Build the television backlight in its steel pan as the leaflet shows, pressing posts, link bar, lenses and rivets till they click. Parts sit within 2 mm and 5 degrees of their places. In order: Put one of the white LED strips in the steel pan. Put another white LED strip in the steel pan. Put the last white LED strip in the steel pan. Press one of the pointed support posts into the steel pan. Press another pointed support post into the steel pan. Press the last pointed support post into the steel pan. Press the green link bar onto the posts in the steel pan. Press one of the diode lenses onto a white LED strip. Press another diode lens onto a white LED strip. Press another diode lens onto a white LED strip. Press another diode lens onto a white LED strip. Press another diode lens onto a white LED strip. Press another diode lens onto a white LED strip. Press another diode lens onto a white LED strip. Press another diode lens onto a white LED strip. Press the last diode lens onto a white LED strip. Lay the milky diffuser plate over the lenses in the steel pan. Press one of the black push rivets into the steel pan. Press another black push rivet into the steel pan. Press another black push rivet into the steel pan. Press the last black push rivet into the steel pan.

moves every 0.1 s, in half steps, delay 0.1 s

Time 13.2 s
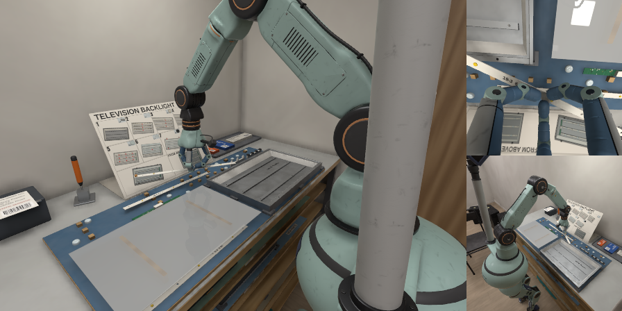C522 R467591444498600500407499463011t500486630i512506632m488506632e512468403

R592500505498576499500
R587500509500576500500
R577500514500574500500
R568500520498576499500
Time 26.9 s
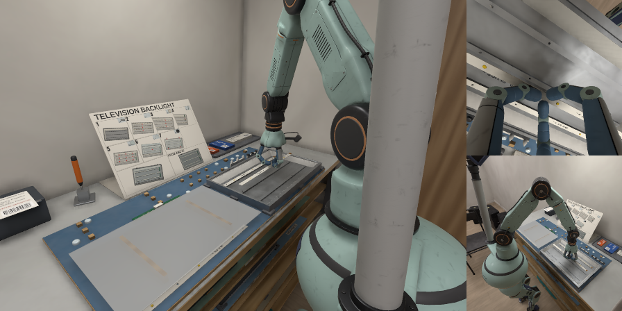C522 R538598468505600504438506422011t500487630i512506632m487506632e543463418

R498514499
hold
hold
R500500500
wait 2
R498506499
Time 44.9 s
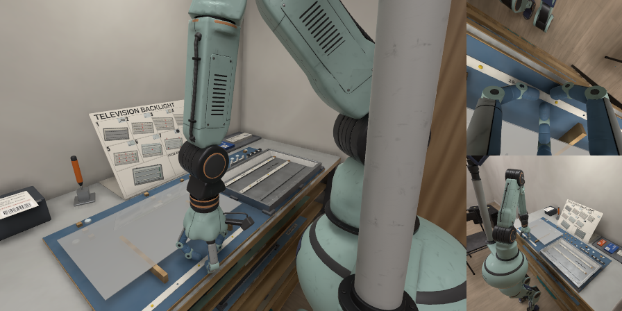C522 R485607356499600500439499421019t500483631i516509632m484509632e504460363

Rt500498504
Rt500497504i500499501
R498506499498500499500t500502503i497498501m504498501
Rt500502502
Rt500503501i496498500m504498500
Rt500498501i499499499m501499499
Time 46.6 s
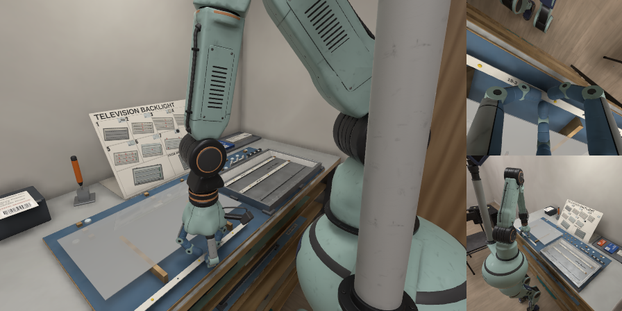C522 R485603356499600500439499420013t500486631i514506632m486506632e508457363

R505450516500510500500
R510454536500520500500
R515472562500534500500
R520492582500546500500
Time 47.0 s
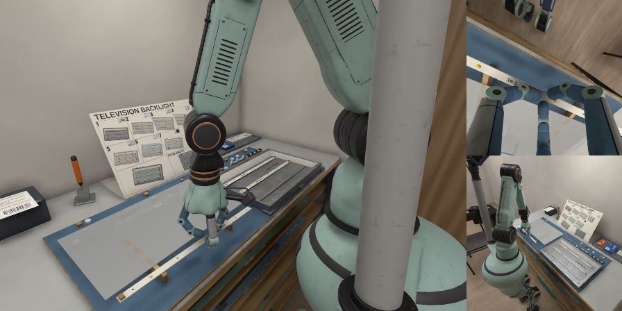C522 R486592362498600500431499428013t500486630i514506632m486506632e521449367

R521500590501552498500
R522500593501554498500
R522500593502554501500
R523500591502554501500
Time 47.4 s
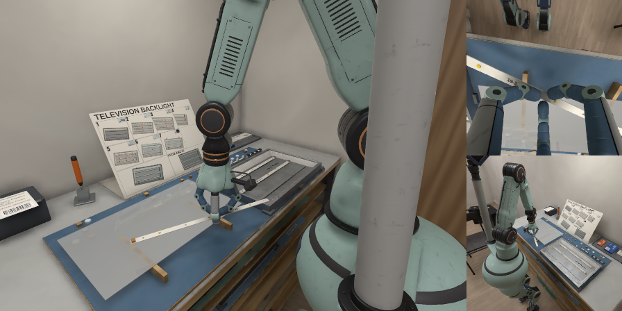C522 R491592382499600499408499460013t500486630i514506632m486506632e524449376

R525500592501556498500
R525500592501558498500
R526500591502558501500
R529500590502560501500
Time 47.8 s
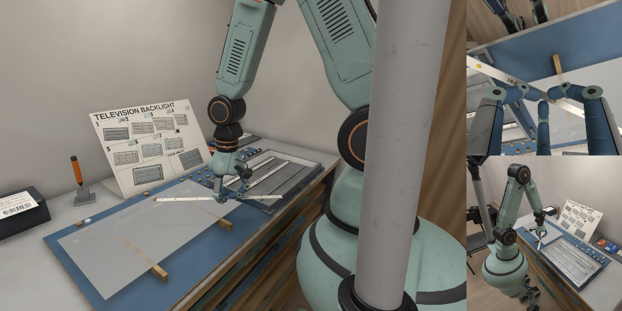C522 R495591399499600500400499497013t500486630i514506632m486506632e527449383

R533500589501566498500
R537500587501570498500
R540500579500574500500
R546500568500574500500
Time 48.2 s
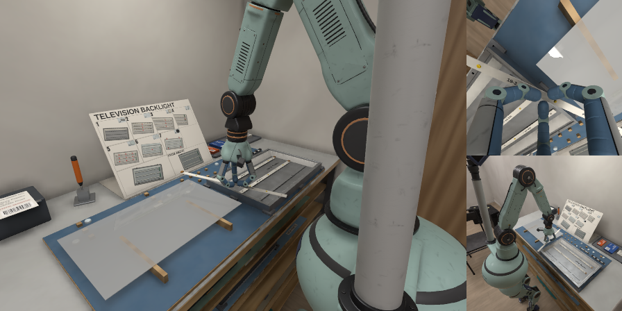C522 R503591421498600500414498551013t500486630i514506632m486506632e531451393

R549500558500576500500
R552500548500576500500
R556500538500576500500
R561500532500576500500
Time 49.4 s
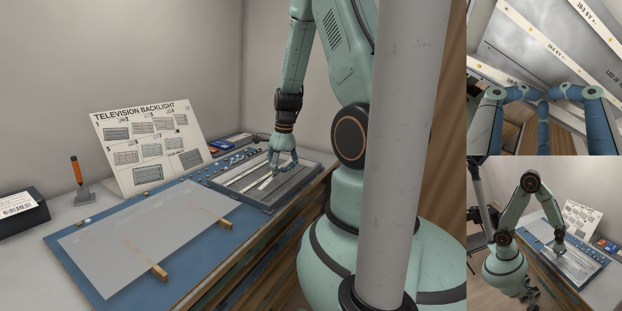C522 R541593446497600500555502583013t500486630i514506632m486506632e547453407

R504534501
R502526501
R500514500
R500504500
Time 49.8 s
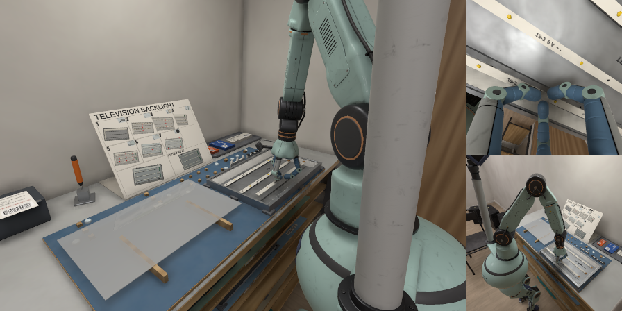C522 R543601447497600500562502578013t500486630i514506632m486506632e547458413

hold
hold
hold
R502506501
R505512504501502498500
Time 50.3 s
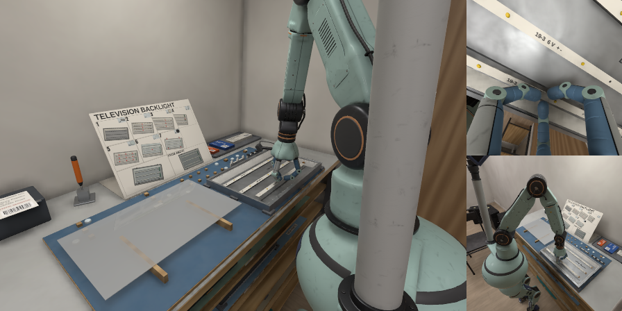C522 R543602447498600500562501579013t500486630i514506632m486506632e546458414

R504512505
R504510505
R503506502
hold
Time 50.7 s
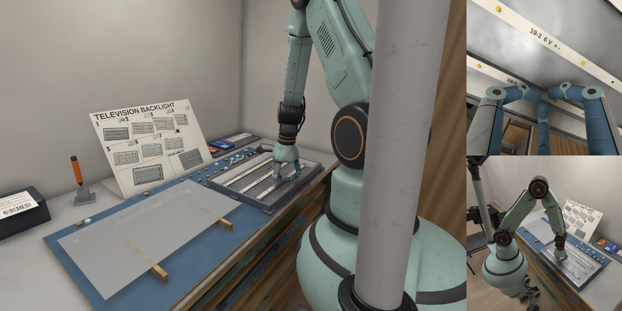C522 R544604448498600501563501578013t500486630i514506632m486506632e546460416

hold
hold
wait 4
R500500500501500498500
R500504500
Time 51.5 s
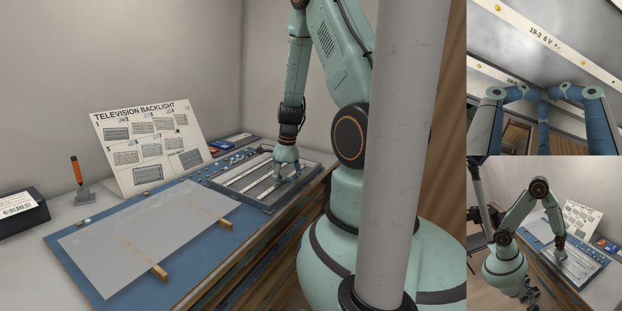C522 R544604448498600501563500578013t500486630i514506632m486506632e546460416

R500508500
R500510500
R500510500
R500508500
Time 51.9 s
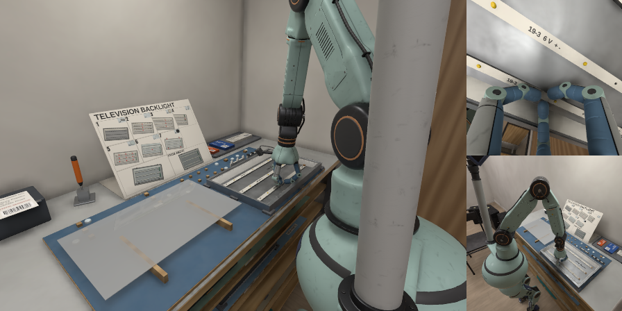C522 R544605448499600501563500578013t500486630i514506632m486506631e546461417

hold
hold
hold
hold
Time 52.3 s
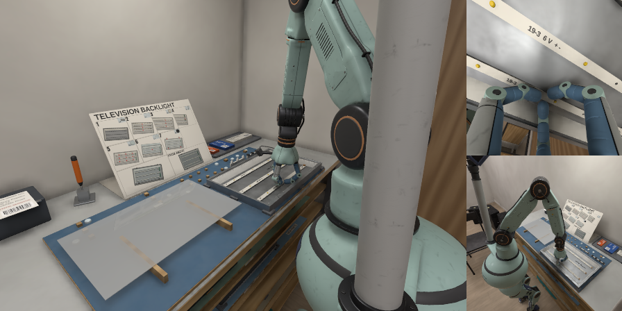C522 R544605448499600501562499578013t500486630i514506631m487506631e546461417

R500502500t500499501i496500499
Rt500498502i498502500m501501500
R500500500t500496503i501503501m498503501
Rt500495503i502504501m497504502
Rt500495503
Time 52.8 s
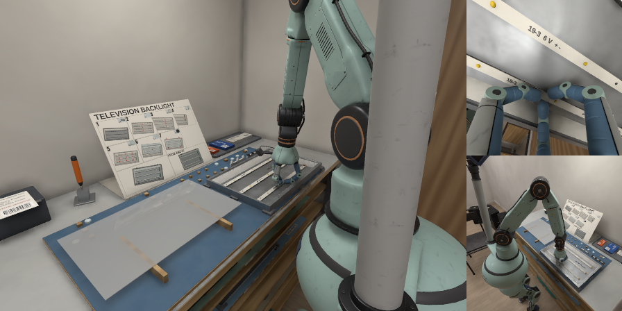C522 R544605448499600501562499578014t500486630i514507632m486506631e546461417

Rt500495502m497503501
Rt500495503m497502501
Rt500495503
Rt500495503m496502501
Rt500495503
R498500499t500495503
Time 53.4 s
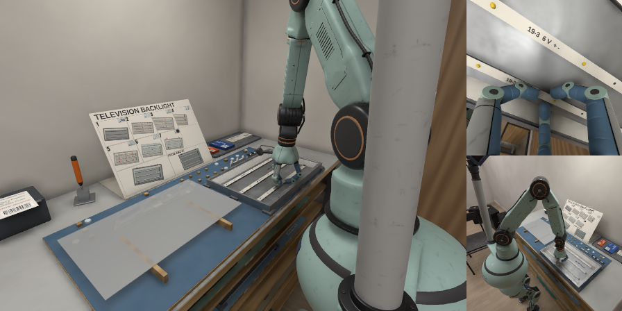C522 R544605448499600501562500578022t500481632i516510633m484510632e546461417

R498486499
R498472499500498500500
R492458507500486500500t500501500m500499501
R481452518500468500500t500503499m502498500
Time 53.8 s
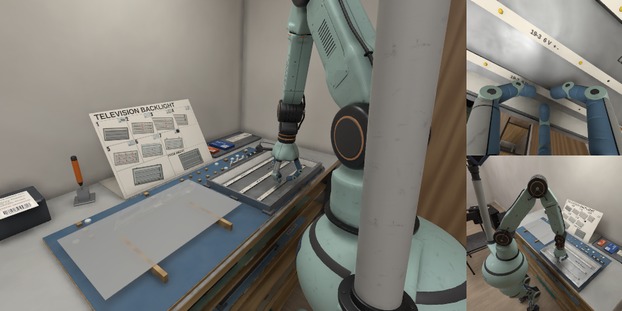C522 R544601448499600501561500579026t500477634i516510633m481511633e546459414

R466468531500444500500
R455490539500428500500t500502499
R449500544501418498500t500501499
R449502544501416498500
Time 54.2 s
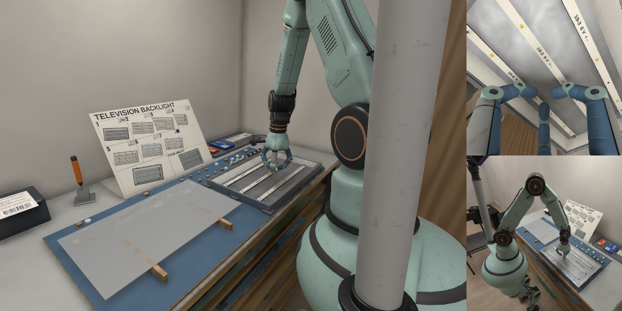C522 R536595455499600501520499598023t500480633i516510633m483510633e544457411

R449500544502416501500
R450500545502418501500
R450500545500418500500
R449500544500416500500
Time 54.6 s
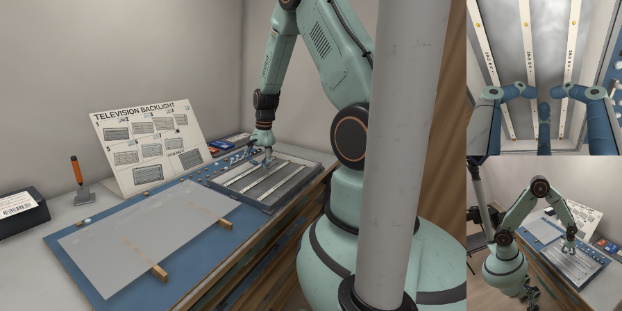C522 R524595465499600501458498591022t500481633i516510633m483509633e539461415

R449500544500416500500
R451500543503418500500
R451502543502418501500
R450500545500418500500
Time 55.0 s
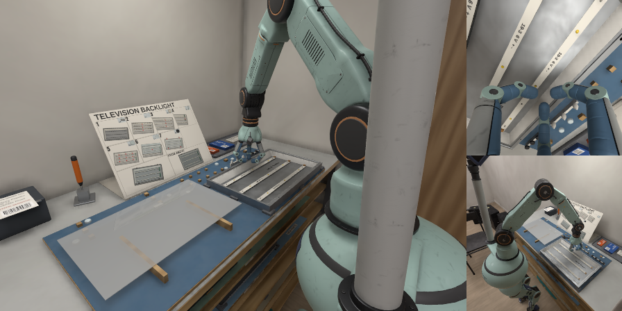C522 R513595474499600501412499547022t500481633i516510633m483509633e534467419

R450500545501418498500
R449500544500418500500
R456502537500428500500
R463502532502438501500
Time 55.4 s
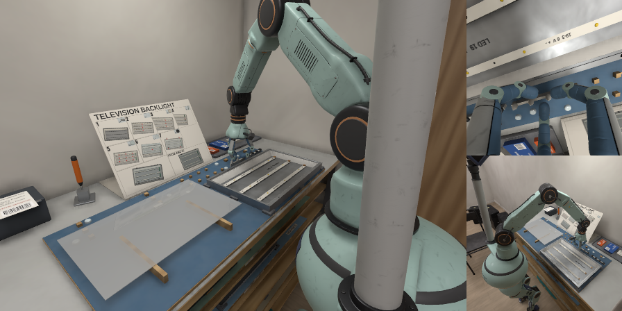C522 R502595484500600500401500489022t500481633i516510633m483509633e530474423

R476510522502460501500
R490518510502482501500
R498514503500494500500
hold
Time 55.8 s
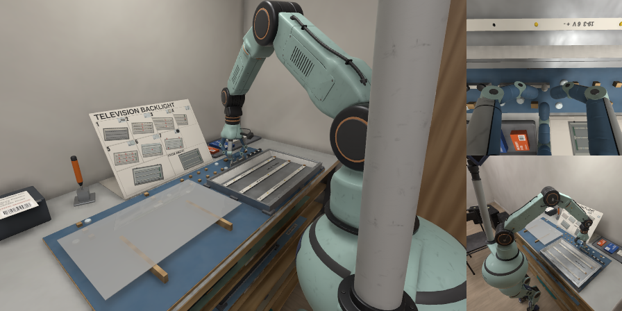C522 R498598487499600501407500463022t500481633i516510633m483509633e527480426

hold
hold
hold
R500510500
R500520500
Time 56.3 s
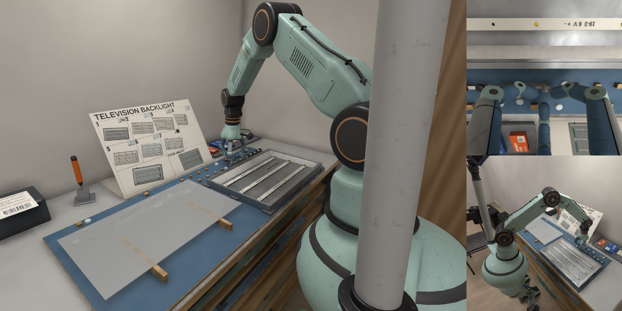C522 R498598487500600501407500463022t500481633i516510633m483509633e527480426

R498524499
R498522499
R500514500
hold
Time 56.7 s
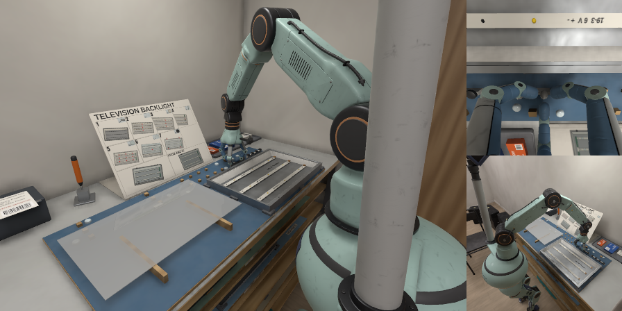C522 R498603487500600500407500463022t500481633i516510633m483509633e526483428

hold
R500500500
Rt500505500i496497500m505497500
hold
Ri495497500m505497500
Rt500504500i495497500m505497500
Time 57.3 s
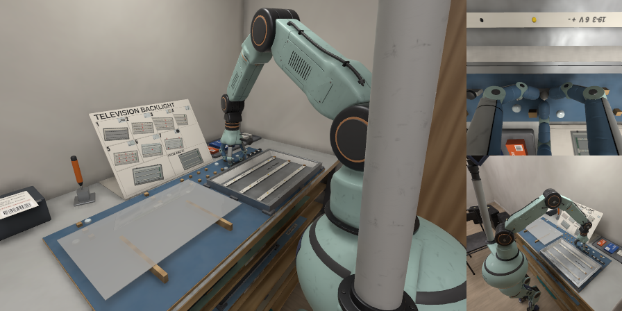C522 R498603487500600500407500463016t500484633i514508633m486508633e526483428

Rt500504500i495498500m505497500
Rt500504500i495497500m505497500
Rt500500499i498499499m502499499
Rt500503497i495497495m506497495
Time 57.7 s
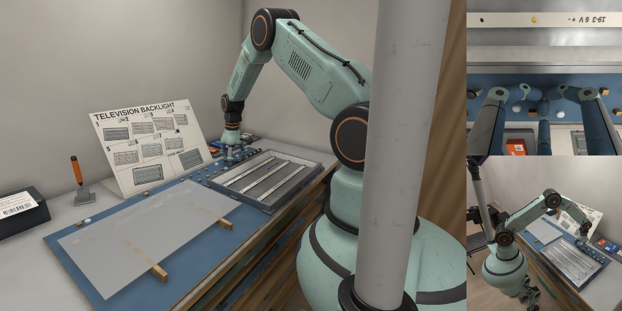C522 R498603487500600501407500463007t500488633i510506634m490505634e526483428

hold
hold
hold
Ri494497496m505496496
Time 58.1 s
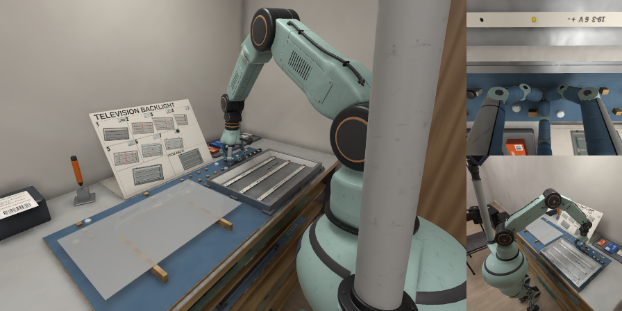C522 R498603487500600501407500463006t500488632i510505632m491505633e526483428

Rt500504498i493497496
Rt500504497i493496495m506495495
Rt500505497i492496495m507495494
R500494500i491495494m508495494
R500484500t500506496i491495493m508494493
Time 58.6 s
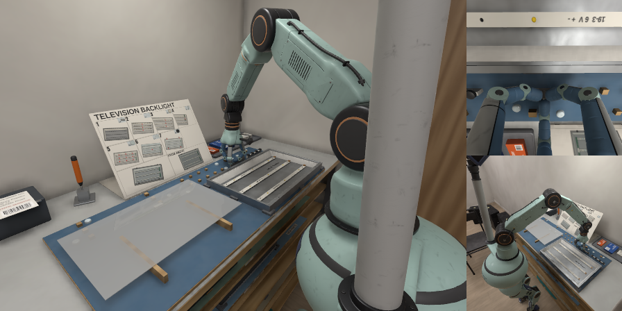C522 R498603487500600500407500463006t500488632i510505633m491505633e526483428

R503472500t500507495i490495492m509494492
R511464499
R540468498
R571478497
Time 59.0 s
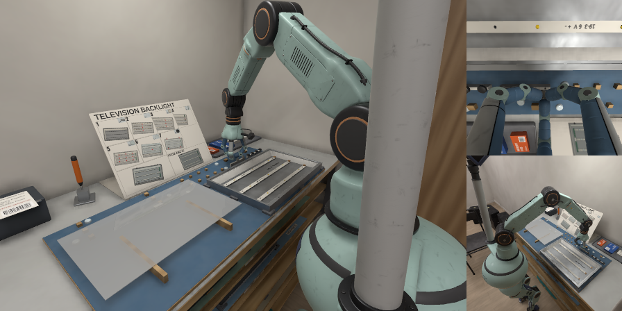C522 R502596487500600501407500464006t500488632i510505633m492505633e529478426

R592490495
R602498493
R596504493
R578510494
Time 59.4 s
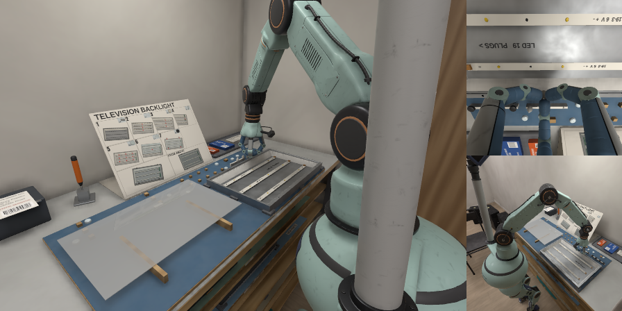C522 R520595486499600501407500464006t500488632i510505633m492505633e536473425

R545520497
R517524498i489494492m509493492
R503518500
hold
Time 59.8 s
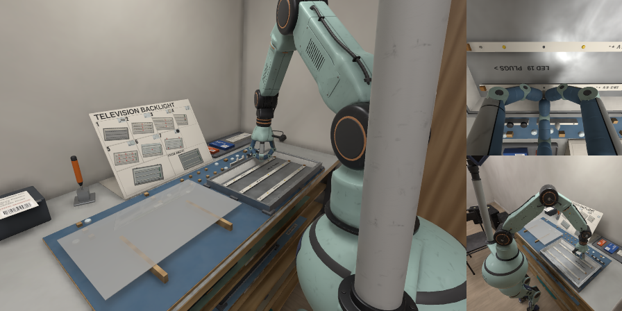C522 R529599485500600500407500463006t500488632i510505633m492505633e541473427

hold
hold
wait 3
R498508499
R498514499
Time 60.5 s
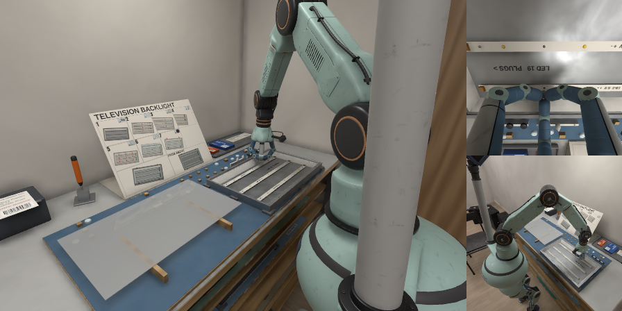C522 R529599486500600501407500463006t500488632i510505633m492505633e541473427

R498514499
R500512500
R500510500
R500508500i489495492m508492493
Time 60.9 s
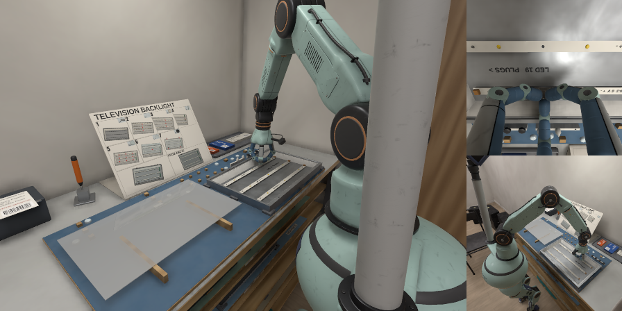C522 R528602485500600501407500463006t500488632i510505633m492505633e540475428

hold
hold
hold
hold
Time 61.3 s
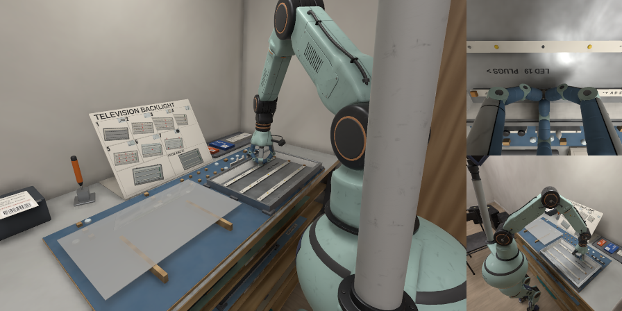C522 R528603486500600501407500463006t500488632i510505633m491505633e540475429

hold
R500502500
R500504500
R500510500
R500514500
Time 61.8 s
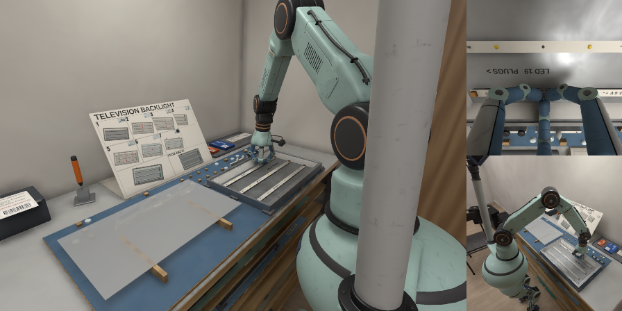C522 R528603486500600501407500463006t500488632i510505632m491505633e540476429

R500520500
R500524500
R500528500m511494492
R500532500
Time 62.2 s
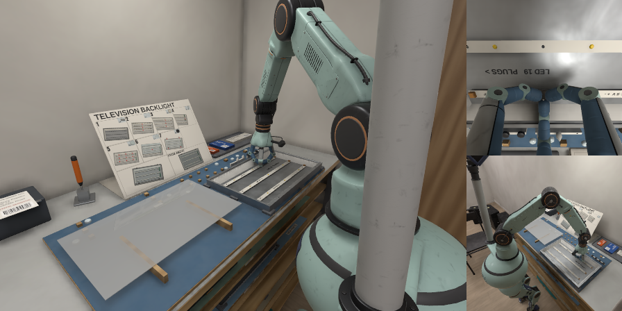C522 R528604486500600501407500463007t500487631i510505631m491505631e540476429

hold
hold
R500516500
R500506500
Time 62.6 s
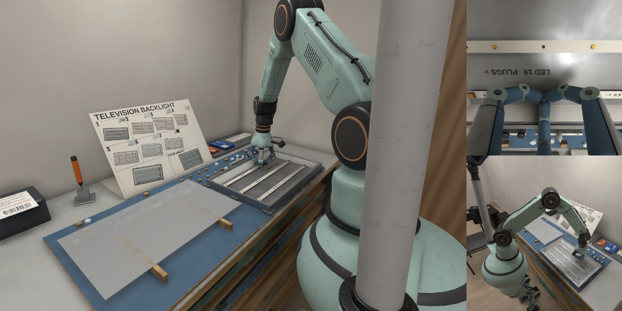C522 R528604486500600501407500464007t500488630i510505630m491505630e540477430

R500498500
R500492500
hold
hold
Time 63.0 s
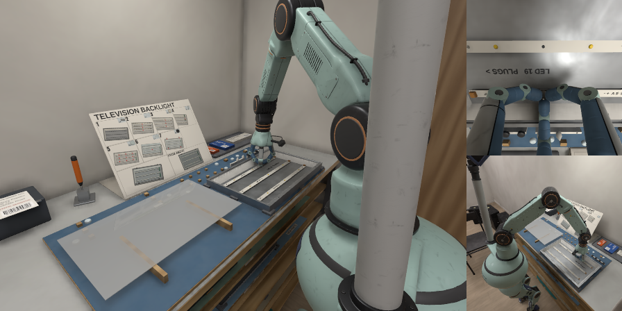C522 R528604486500600501407500463006t500488632i509505633m491505633e540476429

R500496500
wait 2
R500498500t500504498i494497496m506497496
R500500500t500500499i499500500m501500500
Rt500498500i502501500m498501500
R500498500t500495500i504502500m496502500
R500488500t500492501i508504500m492505500
R497474500t500495500i506504500m493504500
R479462507
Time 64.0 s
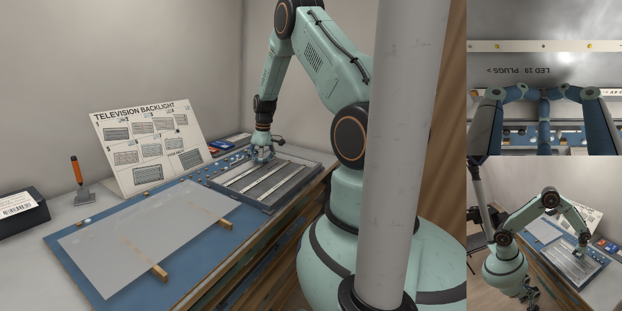C522 R528601486500600501407500464018t500482633i514508633m486508633e541474428

R457462517m498501500
R431476527
R416492534
R417502532
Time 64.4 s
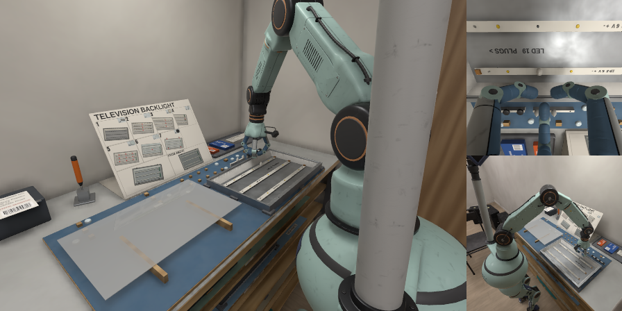C522 R519595489500600501407500464023t500481632i517510633m483510633e537474427

R432504526502500501500
R459510517
R482518507
R495514504
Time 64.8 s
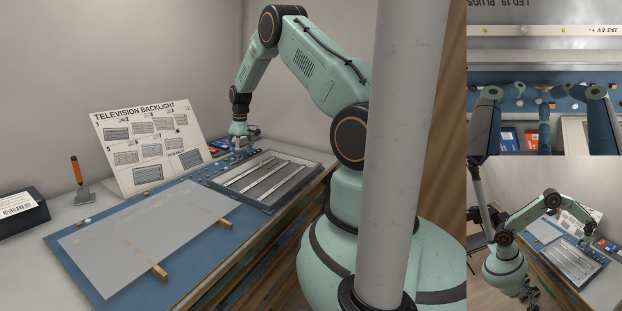C522 R505596495500600501407500463023t500481632i517510633m483510633e530481429

R499504502
hold
hold
hold
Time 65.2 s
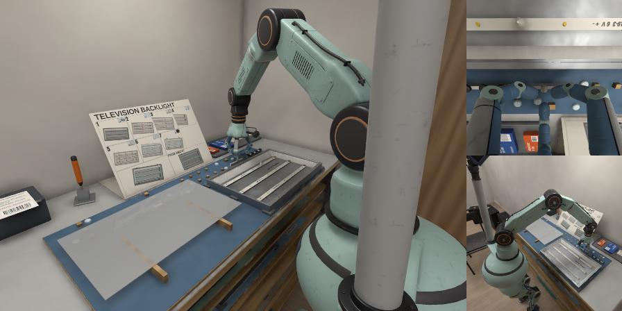C522 R504598495500600501407500463023t500481632i517510633m483510633e530483430

R500510500
R499522502
R499526502
R499522502
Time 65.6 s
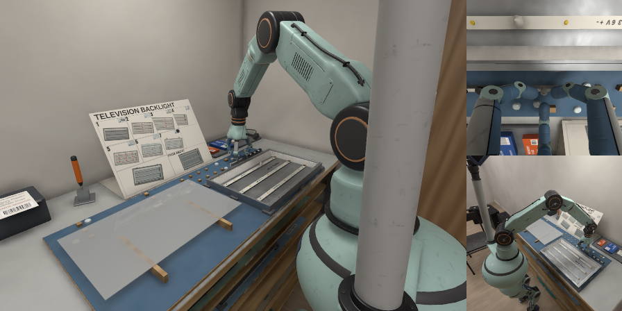C522 R504601495500600501407500463023t500481632i517510633m483510633e530484431

R500512500
R500504500
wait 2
Rt500505500i495497500m504497500
hold
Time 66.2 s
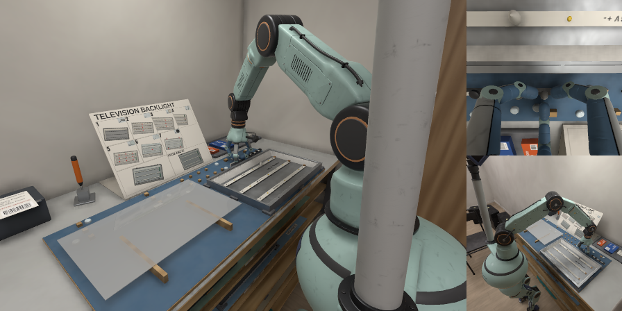C522 R504603495499600501407500463023t500481632i517510633m483510633e529486432

Rt500505500m504497500
Rt500504501i495497500m505498500
Rt500504501i495497500m505498500
Rt500504500i495497500m505498500
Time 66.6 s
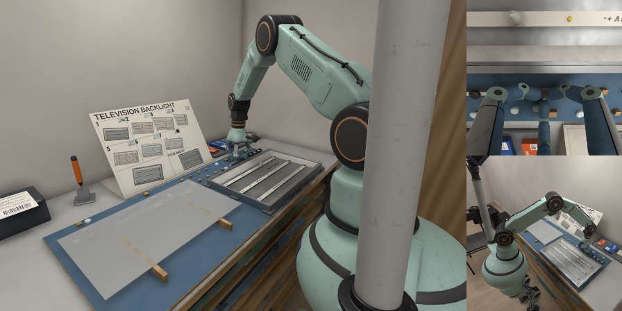C522 R504603495499600501407500463011t500487632i512507633m488507633e529486432

Rt500500499i499500500m505497500
Rt500502498i496498497m503498498
Rt500504497i494497495m505497495
hold
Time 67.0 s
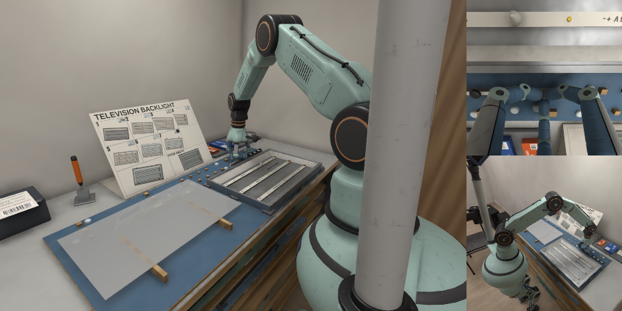C522 R504603495499600501407500463007t500488633i510506634m491505634e529486432

Ri495496496m504498496
Ri495496496m505497496
Rt500505497i494495495m506497495
Ri493495495m507497495
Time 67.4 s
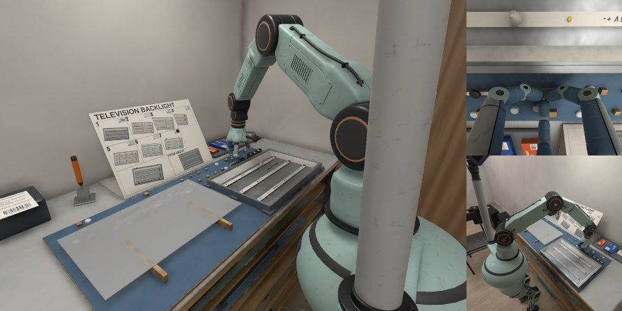C522 R504603495499600501407500463006t500488633i509506633m491505633e529486432

Rt500506496i493494494
R500494500
R500488500
R500478500
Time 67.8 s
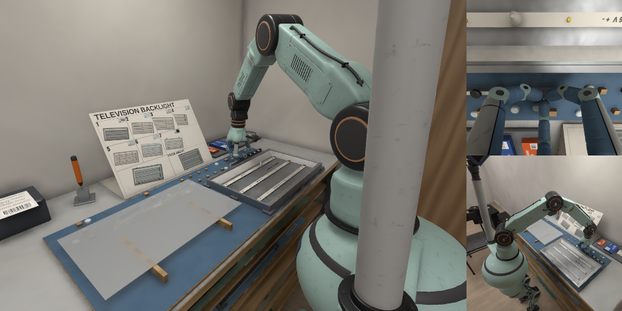C522 R504602495499600501407500463006t500488633i509506633m491505632e529486431

R504472498
R520470490
R542472479
R561480467
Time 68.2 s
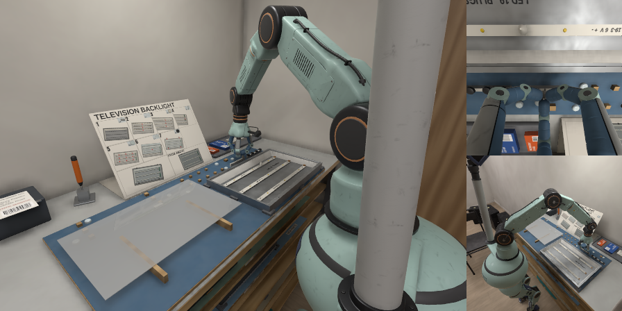C522 R508596493499600501407500463006t500488633i509506633m491505632e532479428

R576492458
R584500454
R587500453
R586500455
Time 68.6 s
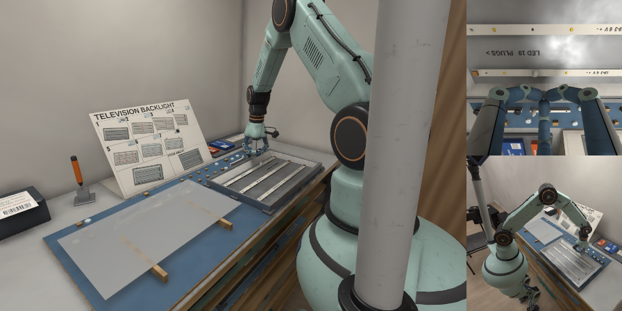C522 R524595484499600501407500463006t500488633i509506633m491505632e538472425

R580502456
R569506463i494493494
R553512470
R531520483
